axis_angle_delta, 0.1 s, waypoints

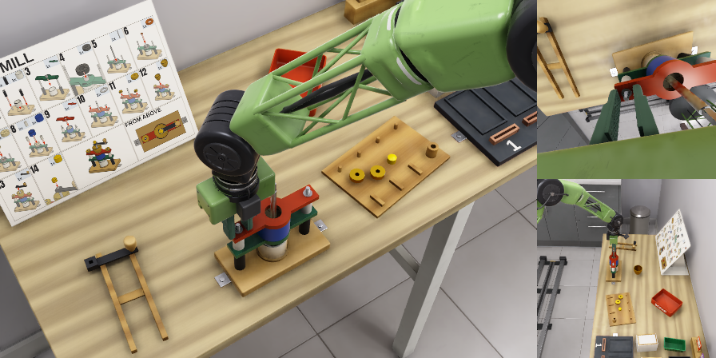R 928 173 128, 0 0 -100, -46 -89 0, 22. Base. Camera 576 704 1099, 30 -53 -79, -87 -50 1

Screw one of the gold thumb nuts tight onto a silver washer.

position: 0.0 0.0 1.5
base: 0.0 0.0 0.0
